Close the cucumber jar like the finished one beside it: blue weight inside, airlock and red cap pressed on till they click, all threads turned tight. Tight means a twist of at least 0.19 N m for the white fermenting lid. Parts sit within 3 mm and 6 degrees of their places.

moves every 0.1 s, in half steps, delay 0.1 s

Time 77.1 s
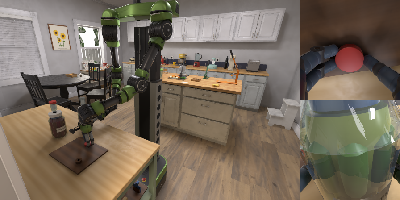C520 R380628482414517453452500588081t500454645i512550646m488552646e422566593 L404639432500600500433500574033t500526645i512476647m488475647e478557474

Li500524491m500524491
Li500525491m500525491
hold
hold
L503478501
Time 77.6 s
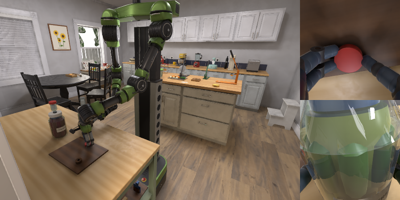C520 R380628482414517453452500588081t500454645i512550646m488552646e422566593 L404639432500600500433500574031t500524644i512476646m488475646e478557474

L502454503
L500422504499500503500
L499404510496500505500
L496388519490502511500
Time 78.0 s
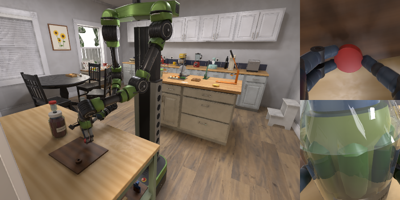C520 R380628482414517453452500588081t500454645i512550646m488552646e422566593 L404630433499600500433500574031t500524644i512476646m488475646e480558476

L493380530486502516500
L490376537482504521500
L488374541482504521500
L486374542482504521500
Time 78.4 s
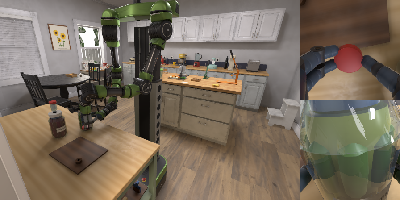C520 R380628482414517453452500588081t500454645i512550646m488552646e422566593 L402610437489599491434500575031t500524644i512476646m488475646e486563482

L484376546484504520500
L481382555486506516500
L475390566490506511500
L470402579496506505500
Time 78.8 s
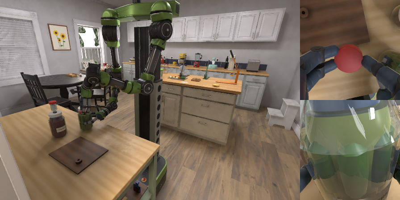C520 R380628482414517453452500588081t500454645i512550646m488552646e422566593 L398589445478596482436500577031t500524644i512476646m488475646e489565488

L463416590503506498500
L456436602510506489500
L451454609514506481500
L447472614519506474500
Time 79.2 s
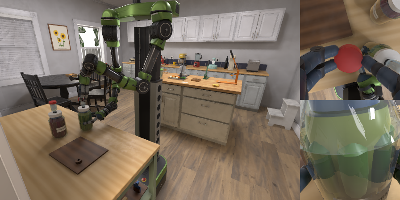C520 R380628482414517453452500588081t500454645i512550646m488552646e422566593 L391575461480597484439500579031t500524644i512476646m488475646e482563489

L449484613522506472500
L455492600522506474500
L465496579518504479500
L480498551510502486500
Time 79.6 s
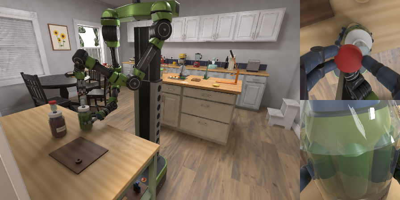C520 R380628482414517453452500588081t500454645i512550646m488552646e422566593 L383572480496600496442500581031t500524644i512476646m488475646e469557491

hold
hold
L504498500501500502500
Lt500474489i500525490m500526490
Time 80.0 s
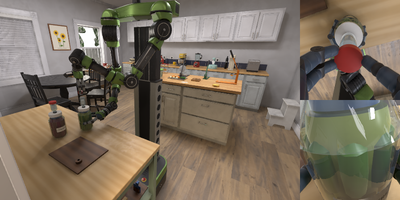C520 R380628482414517453452500588081t500454645i512550646m488552646e422566593 L381572485500600500442501582031t500524644i512476646m488475646e465555492

L503502501
L502520499497500499500
L500538496494500499500
L501544494
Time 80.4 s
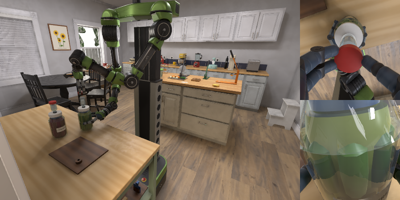C520 R380628482414517453452500588081t500454645i512550646m488552646e422566593 L381574484500600499442501582031t500524644i512476646m488475646e465555492

L503536498497500499500
L504528500
L503526501
L503526501
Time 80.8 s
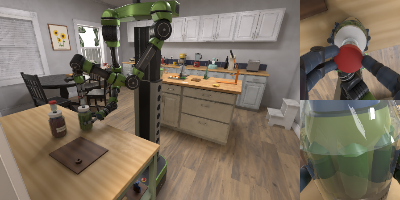C520 R380628482414517453452500588081t500454645i512550646m488552646e422566593 L380581484501600498442503582031t500524644i512476646m488475646e467557493

L503526501
L503520501
L502518499
hold
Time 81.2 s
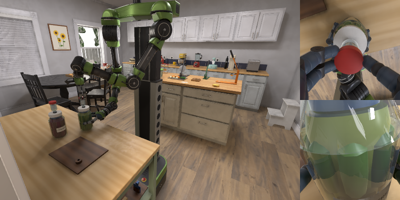C520 R380628482414517453452500588081t500454645i512550646m488552646e422566593 L381583484501600497442503582031t500524644i512477646m488476646e468557493

Lt500472488i500523492m500523492
hold
L502512499
L502502499
L502494499
L500492500
hold
